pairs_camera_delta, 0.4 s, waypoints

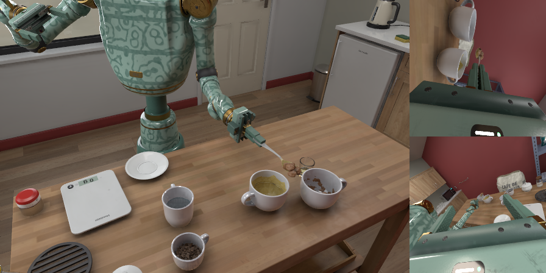R -467 -337 912, 86 34 -37, -49 73 -47, 110. L 175 16 938, 57 57 -59, 6 -75 -66, 3. Camera 697, 0 -82 -57

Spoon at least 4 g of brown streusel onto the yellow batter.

R: position x=+0 y=+0 z=+0 | L: position x=-20 y=-11 z=+8 rotation rx=+1.5 ry=+11.3 rz=+8.6 grip=-3
